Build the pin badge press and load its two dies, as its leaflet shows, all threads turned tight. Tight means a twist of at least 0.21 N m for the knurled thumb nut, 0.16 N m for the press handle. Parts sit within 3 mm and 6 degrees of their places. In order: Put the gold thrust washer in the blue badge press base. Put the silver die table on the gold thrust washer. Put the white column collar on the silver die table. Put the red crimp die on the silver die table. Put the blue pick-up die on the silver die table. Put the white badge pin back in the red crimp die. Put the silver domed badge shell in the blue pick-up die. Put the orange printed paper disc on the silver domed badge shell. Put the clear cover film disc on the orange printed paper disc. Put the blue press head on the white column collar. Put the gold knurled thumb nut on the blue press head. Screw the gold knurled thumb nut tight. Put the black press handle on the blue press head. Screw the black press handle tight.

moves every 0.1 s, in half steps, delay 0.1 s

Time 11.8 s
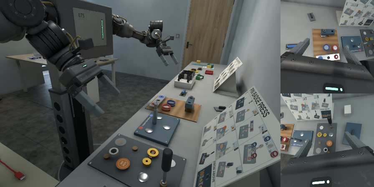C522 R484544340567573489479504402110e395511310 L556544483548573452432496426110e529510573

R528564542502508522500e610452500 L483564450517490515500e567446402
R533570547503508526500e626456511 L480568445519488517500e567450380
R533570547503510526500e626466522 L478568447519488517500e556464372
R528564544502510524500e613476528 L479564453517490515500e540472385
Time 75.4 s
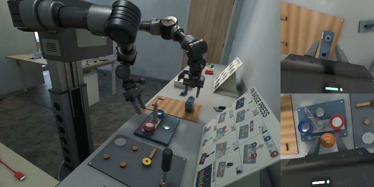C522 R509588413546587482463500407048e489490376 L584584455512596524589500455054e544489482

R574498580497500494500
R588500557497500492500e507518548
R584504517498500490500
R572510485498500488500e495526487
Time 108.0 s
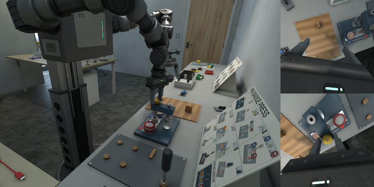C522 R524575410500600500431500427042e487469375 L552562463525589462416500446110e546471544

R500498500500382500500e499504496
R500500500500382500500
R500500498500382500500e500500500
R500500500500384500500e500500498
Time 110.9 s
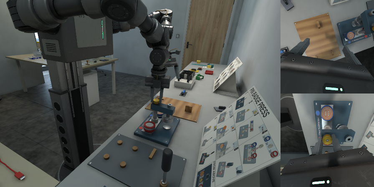C522 R524575409500600500594500467029e487474372 L552562463525589462416500446110e546471544

R498500500500616500500
R498500500502616500500
R498500500500618500500e499514494
R498500500500618500500e500504500
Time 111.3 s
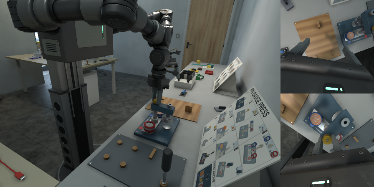C522 R525575409500600500539500408029e486481369 L552562463525589462416500446110e546471544

R498500500500618500500e500500500
R498500500500618500500e500500500
R498500500500618500500e500496500
R498500502500618500500
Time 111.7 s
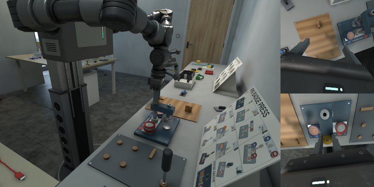C522 R525575409500600500458500409029e486481369 L552562463525589462416500446110e546471544

R498500502500618500500e500498502
R498500502500618500500e500500502
R498500502500618500500e500496502
R498500502500618500500e500502498
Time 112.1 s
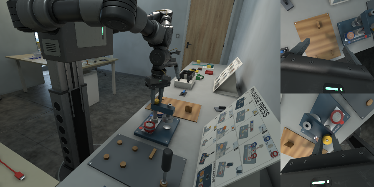C522 R524575409500600500405500469029e486481369 L552562463525589462416500446110e546471544

R498500502500618500500e500498500
R498500502500618500500e500502500
R498500502500618500500e500500500
R500500502500618500500e501498504
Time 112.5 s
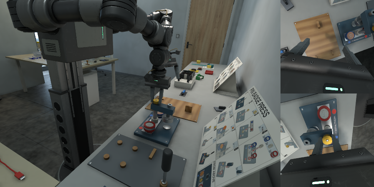C522 R524575409500600500414500550029e486481368 L552562463525589462416500446110e546471544

R500500502500620500500e500502502
R500500502500618500500
R500500502500610500514e499514496
R500500502500572500500
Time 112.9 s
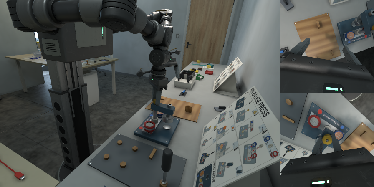C522 R524575409500600500478500598029e486482368 L552562463525589462416500446110e546471544

R500500502500530500500
hold
R500500498
hold
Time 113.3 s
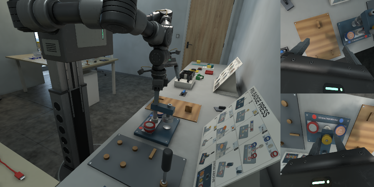C522 R524575410500600500511500599043e486483368 L552562463525589462416500446110e546471544

hold
hold
R500500500500454500500
R500500500500406500500e502472510
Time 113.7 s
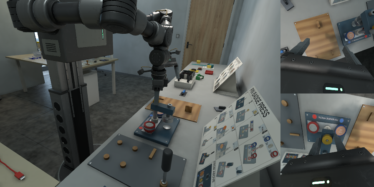C522 R524575409500600500511500599043e486483368 L552562463525589462416500446110e546471544

R500498500500382500500
R498498500500382500500
R498498500500384500500
R500500500500382500500e503472514
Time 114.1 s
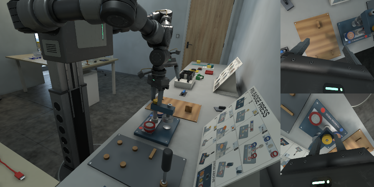C522 R524575409500600500442500582043e486478370 L552562463525589462416500446110e546472544

R500500500500382500500
R500500500500382500500e501464518
R500500500500382500500
R500498500500384500500e500478512
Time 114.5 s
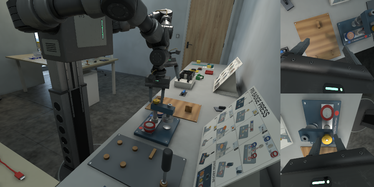C522 R524575409500600500401500512043e487472373 L552562463525589462416500446110e546471544

R498498500500382500500
R500500498500382500500e500498500
R500500498500382500500e499506494
R500500500500384500500
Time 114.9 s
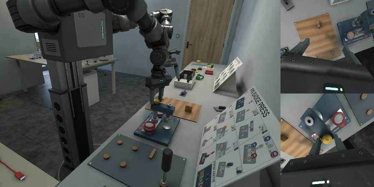C522 R524575409500600500424500434043e487468375 L552562463525589462416500446110e546471544

R500500500500384500500e500502498
R500498500500382500500
R500500500502382500500e499502496
R500500498500382500500e499502496
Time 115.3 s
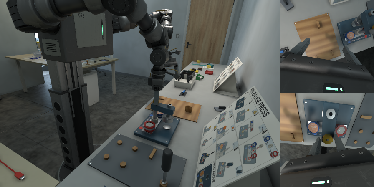C522 R524575409500600500497500400043e487469375 L552562463525589462416500446110e546471544

R500500500500382500500
R500500500500382500500e500500500
R500500500500382500500e499506494
R500500500500382500500e499504496
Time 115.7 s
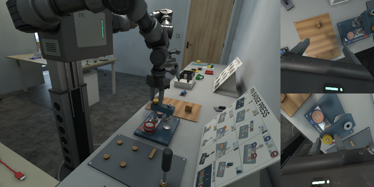C522 R524575409500600500572500430043e487468376 L552562463525589462416500446110e546471544

R500500500500382500500e500500498
R498500500500384500500e500498500
R498500500500382500500e500498500
R500500500500388500500
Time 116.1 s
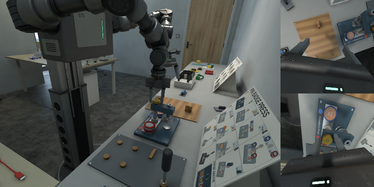C522 R524575409500600500600500506043e487469375 L552562463525589462416500446110e546471544

R500498500500428500500
R500498500500472500500
hold
R500500500500500500477
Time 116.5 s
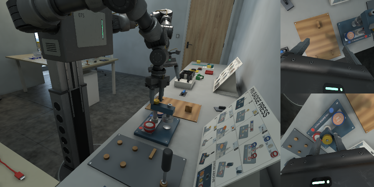C522 R524575409500600500583500556043e487467376 L552562463525589462416500446110e546471544

hold
hold
hold
R500500500
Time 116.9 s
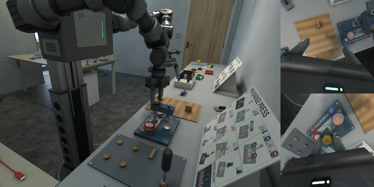C522 R524575409500600500583500556031e487467376 L552562463525589462416500446110e546471544

hold
R500500500500508500500
R500500500500546500500
R500500500500588500500
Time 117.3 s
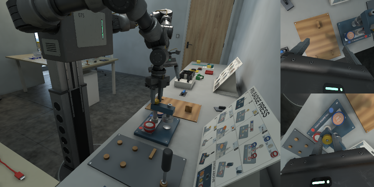C522 R524575409500600500586500552030e487467376 L552562463525589462416500446110e546471544

R500500500500612500500
R500500500500618500500
R498500500500618500500
R498500500502616500500
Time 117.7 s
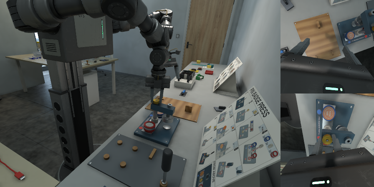C522 R524575409500600499597500477030e487473373 L552562463525589462416500446110e546471544

R498500500502618500500
R498500500500618500500
R498500500500618500500
R498500500500618500500e499516494
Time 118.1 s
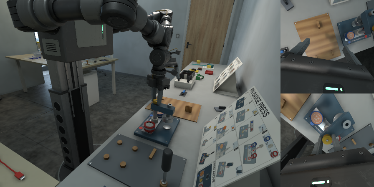C522 R525575409500600500548500412030e487479370 L552562463525589462416500446110e546471544

R498500500500618500500e500506498
R498500500500616500500e500500500
R498500500500616500500e500500500
R498500500500618500500e500496502
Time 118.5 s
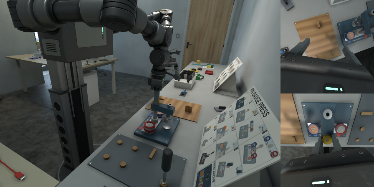C522 R525575409500600500468500405030e486481369 L552562463525589462416500446110e546471544

R498500502500618500500
R498500502500618500500e500500502
R498500502500618500500e500498502
R498500502500616500500e500496502
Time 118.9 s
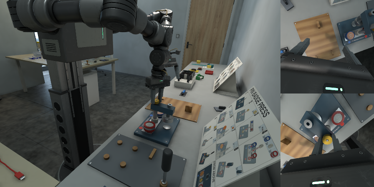C522 R524575409500600500408500460030e486482369 L552562463525589462416500446110e546471544

R498500502500616500500e500504498
R498500502500618498500e500500498
R498500502500618498500e499506496
R498500502500618498500e500500498
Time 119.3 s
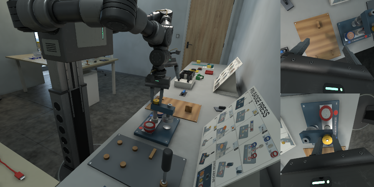C522 R524575409500600500408500540030e486481369 L552562463525589462416500446110e546471544

R500500502500618500500e501498504
R500500502500618500500e501500504
R500500502500620500500
R500500502500612498513e499514494
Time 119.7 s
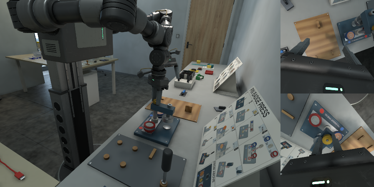C522 R524575409500600500468500595030e486482369 L552562463525589462416500446110e546472544

R500500502500572498500
hold
hold
hold
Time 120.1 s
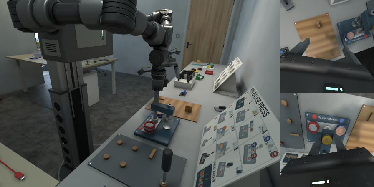C522 R524575410500600500511500599043e486484368 L552562463525589462416500445110e546471544

hold
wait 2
R500500498500454500500e501484504
R500500498500408500500
R500500500500384500500
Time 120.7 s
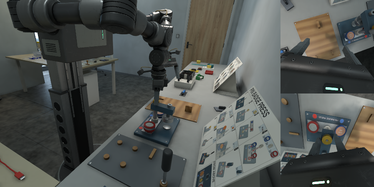C522 R524575409500600500500500600043e486483368 L552562463525589462416500446110e546471544

R498500500500382500500e503470514
R498498500500384500500
R500498500500382500500
R500500500500382500500e504472520
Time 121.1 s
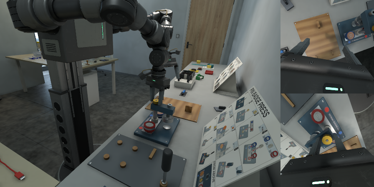C522 R524575409500600500427500568043e487477370 L552562463525589462416500446110e546471544

R500500500500382500500
R500500500500384500500
R500498500500382500500
R500498500500382500500e500482510
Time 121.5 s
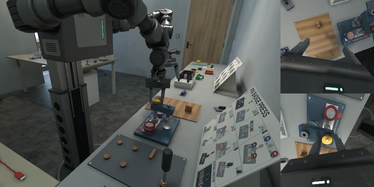C522 R524575409500600500400500492043e487471374 L552562463525589462416500446110e546471544

R500498500500384500500e500496502
R498500500500382500500e499504494
R500500498500382500500e500500500
R500502498500382500500e500502500
